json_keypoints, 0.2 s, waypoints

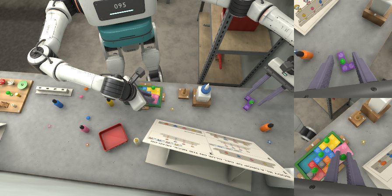R 492 49 884, -17 43 -89, 93 36 0, 16. L 580 486 877, 17 -40 -90, -91 -40 0, 50. Base. Camera 806 25 1601, -40 1 -92, 18 98 -6
{"right": {"points": [512.2, -3.4, 990.4, 475.4, 42.2, 884.1, 509.1, 55.1, 884.1]}, "left": {"points": [559.0, 533.2, 985.0, 548.1, 471.6, 876.8, 611.8, 499.7, 876.8]}, "base": [0.0, 0.0, 0.000]}

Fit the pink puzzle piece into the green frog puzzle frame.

{"right": {"points": [512.9, 8.6, 986.1, 477.2, 53.0, 880.0, 494.6, 62.9, 880.2]}, "left": {"points": [558.5, 534.1, 985.1, 547.7, 472.4, 877.0, 611.6, 499.9, 877.3]}, "base": [0.1, -0.1, 0.000]}
